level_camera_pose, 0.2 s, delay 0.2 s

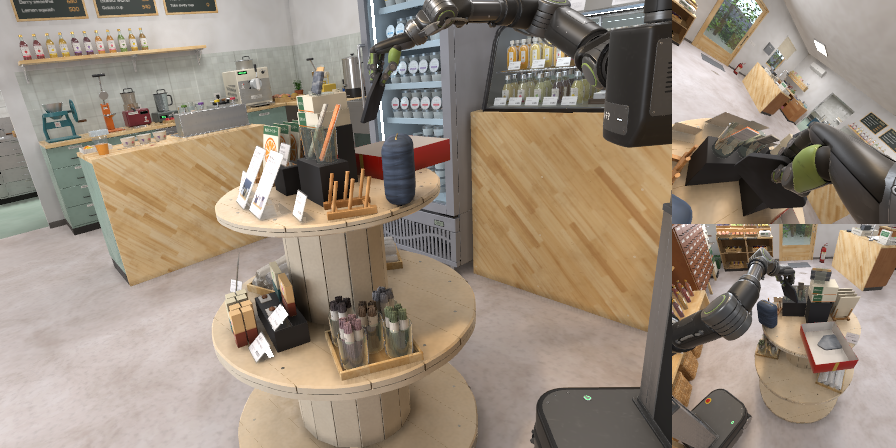R 103 54 1214, -31 95 10, -91 -32 27, 5, tips 16 39 113, 24 61 112, 6 60 115, -11 59 111, -28 58 99. Camera 1230, -4 34 94, 99 12 0
R526513554469595510409468527005t500500500i500500500m500500500r500500500l500500500

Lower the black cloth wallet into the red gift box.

R533519579468593518419463546000t502515494i500496499m500492497r500499499
